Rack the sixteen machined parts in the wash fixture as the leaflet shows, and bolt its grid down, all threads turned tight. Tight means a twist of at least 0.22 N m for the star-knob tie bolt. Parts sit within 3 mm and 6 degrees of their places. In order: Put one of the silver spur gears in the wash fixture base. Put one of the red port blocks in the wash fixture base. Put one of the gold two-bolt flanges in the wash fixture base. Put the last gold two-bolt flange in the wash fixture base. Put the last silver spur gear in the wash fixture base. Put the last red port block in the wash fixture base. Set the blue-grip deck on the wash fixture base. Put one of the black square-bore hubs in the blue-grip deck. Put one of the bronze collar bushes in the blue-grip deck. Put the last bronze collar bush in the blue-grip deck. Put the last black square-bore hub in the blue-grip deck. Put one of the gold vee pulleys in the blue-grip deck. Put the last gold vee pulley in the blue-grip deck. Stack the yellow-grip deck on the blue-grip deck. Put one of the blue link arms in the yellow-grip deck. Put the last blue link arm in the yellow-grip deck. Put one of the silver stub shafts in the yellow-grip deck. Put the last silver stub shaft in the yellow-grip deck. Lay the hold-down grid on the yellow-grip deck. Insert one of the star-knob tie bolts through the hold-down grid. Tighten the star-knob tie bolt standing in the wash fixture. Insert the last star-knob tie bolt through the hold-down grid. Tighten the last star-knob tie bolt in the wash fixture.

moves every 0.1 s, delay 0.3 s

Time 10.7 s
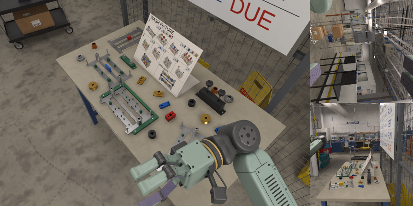C555 R493607271415497448496401512120e578649229

R511520500497497483500e495495503
R511516500498498485500e496496502
R510513500498499488500e497496501
R507510500499499491500e497497501
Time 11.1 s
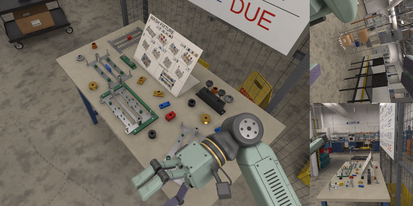C555 R498618271421520443466407515120e576646230

R505507500499500493500e498498501
R503504500499500496500
R502501500500500498500
R500500500
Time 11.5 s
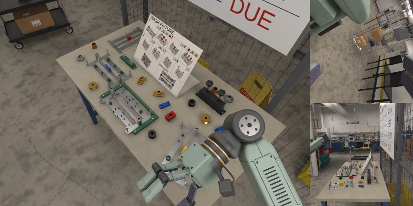C555 R502623271426531441450415517120e574645231

hold
hold
R501499500500499501460
R504493498502497505460e505511509
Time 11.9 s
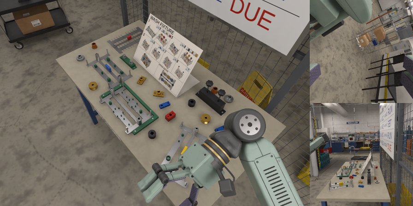C555 R503624271427533441448417518120e574644231

R508488497504495510460e509521517
R512485496505493513460e509527521
R513484496504492514460e506527522
R516483496504492516460e505525520
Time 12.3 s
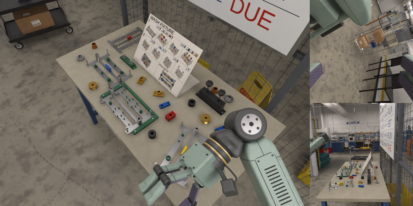C555 R504622270427531439452414514112e575646232

R518483496504491517461e503519514
R522484495505490519500
R524485496505490519500
R527487497504489520500
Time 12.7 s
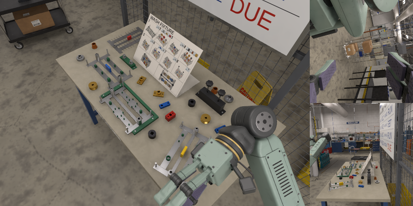C555 R511615269429519433472404503077e578657241

R529489497503488521500
R532492498503488521500
R534495499503487521500
R534497500503486521500
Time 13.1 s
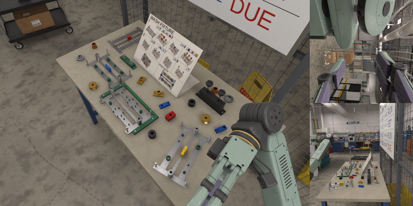C555 R522608267437504423502400494052e578665248

R534500502503486520500e490526525
R536504503503486521500e486533530
R537507504503485521500e483532529
R537511505503484521500e480530529
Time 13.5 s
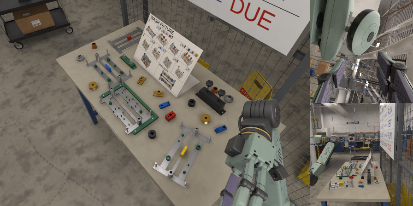C555 R537606266454491412535407492052e577674256

R534513506503484520500e477528528
R533516507504484520500e475525526
R533519508505483520500e472522526
R531521509506482519500e468520525
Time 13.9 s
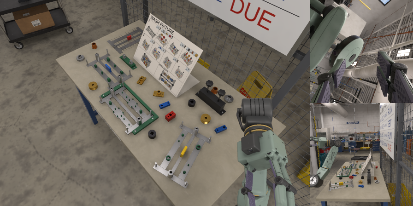C555 R553610268479484404563422499052e570688268

R528523509507482518500e467517523
R525526510508482518500e465514522
R523527510508482518500e466510520
R520528510509482518500e463507519
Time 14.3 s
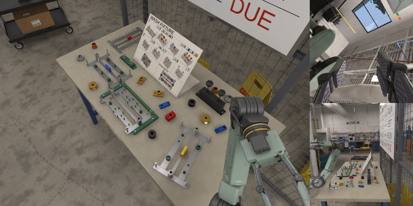C555 R567619272508490401582444512052e558697279

R518530511511482518500e461503518
R515532514512482517500e458500517
R512532514512483517500e459498514
R508533515513483518500e458494512
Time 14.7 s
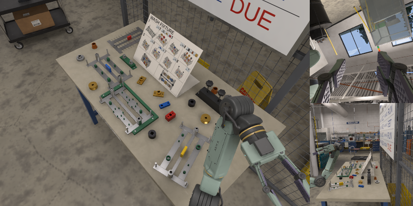C555 R577631276534509406589466529052e543703288

R504533516514484518500e460489510
R500535519515484518500e456487508
R496536520516484518500e456486507
R491535521515485518500e458484503
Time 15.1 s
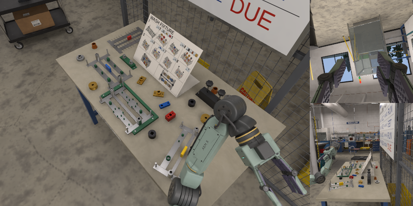C555 R582646283550536421587483547052e525702294

R487534523515485519500e456479500
R483533524515485519500e452471497
R479532523515487519500e454469493
R474531524515487519500e452464488
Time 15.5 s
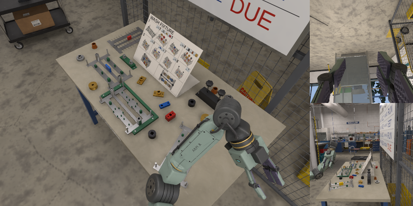C555 R579662292551566445577494564052e507696297

R471528523513488518500e456460484
R468525522512489518500e460456479
R467523520512490518500e467455476
R467520518511491517500e476462477
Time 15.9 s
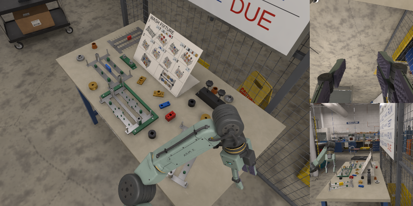C555 R570676303537588471563499577052e486683294

R465517517510491516500e482474482
R467514514508492514500e487486488
R471511511507494513500e491490491
R483506506504497508500
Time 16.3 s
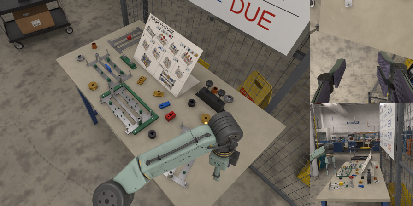C555 R555687311515599491551500586052e471665284

hold
R499500500
R500500500
hold
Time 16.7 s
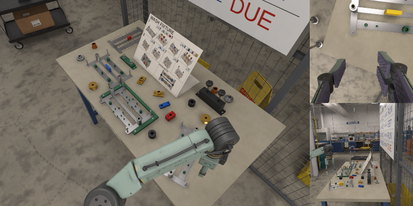C555 R545690315500600499545500589052e467660280

B504504496
B512511489
B521518481
B529524474
B535529468
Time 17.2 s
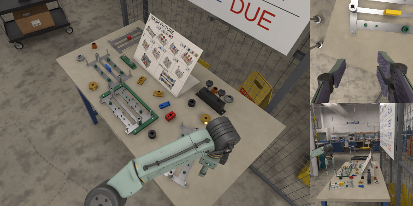C555 R545690316500600500546500589052e467660281

B541534463
B543536462
B544537460
B543535461
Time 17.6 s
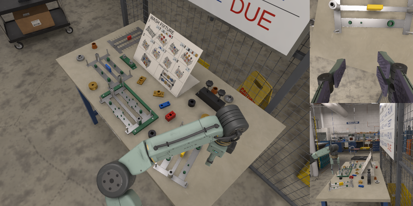C555 R554690327500600500553500585052e473660297

B541533463
B537531467
B531526472
B525521477
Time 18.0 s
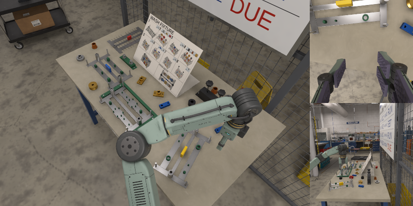C555 R569690341500600499563500578052e484660321

B516514485
B507507493
hold
B500500500
